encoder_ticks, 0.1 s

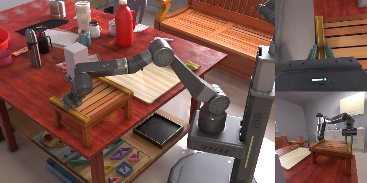R joints -30 50 38 149 -71 60, 726 326 193, 55 -25 -80, -42 -91 -1, 29. Torso joints 295. Base. Camera 22 1509 1201, 24 -79 -57, -96 -28 -1
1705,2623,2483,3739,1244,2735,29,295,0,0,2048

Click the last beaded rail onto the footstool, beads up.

1708,2630,2489,3740,1253,2738,18,295,0,0,2048
